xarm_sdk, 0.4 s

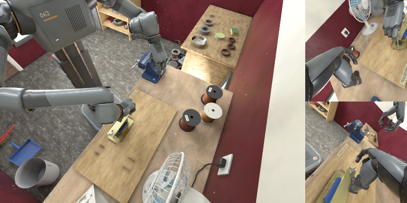R 542 -45 121, 1 0 -100, -22 98 0, 31, tips 18 14 109, 27 79 110, 6 44 75, -13 41 66. L 505 209 230, 0 0 -100, -97 26 0, 9, tips 17 -28 108, 26 -65 109, 6 -43 74, -13 -40 67. Camera 840 -206 790, -32 40 -86, 72 69 5
right.set_servo_cartesian([541.6, -45.1, 121.5, -180.0, 0.3, -167.3])
right.set_gripper_position(278)
right.move_thumb(17.5, 13.7, 108.7)
right.move_index(26.9, 79.5, 110.3)
right.move_middle(5.6, 43.8, 74.8)
right.move_ring(-13.2, 40.6, 66.3)
left.set_servo_cartesian([505.4, 208.7, 230.2, 179.9, 0.0, -105.2])
left.set_gripper_position(83)
left.move_thumb(17.4, -28.2, 108.0)
left.move_index(25.6, -64.8, 108.9)
left.move_middle(5.6, -43.3, 74.3)
left.move_ring(-13.1, -40.0, 66.8)

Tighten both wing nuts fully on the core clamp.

right.set_servo_cartesian([548.2, -95.3, 174.6, -179.8, 0.1, -181.4])
right.set_gripper_position(281)
right.move_thumb(17.9, 13.1, 108.9)
right.move_index(27.2, 79.6, 110.3)
right.move_ring(-13.2, 40.6, 66.0)
left.set_servo_cartesian([505.8, 207.8, 230.0, 179.9, 0.0, -105.1])
left.move_thumb(17.3, -28.3, 108.0)
left.move_index(24.9, -64.1, 108.9)
left.move_middle(5.6, -43.3, 74.4)
left.move_ring(-13.2, -40.0, 66.2)
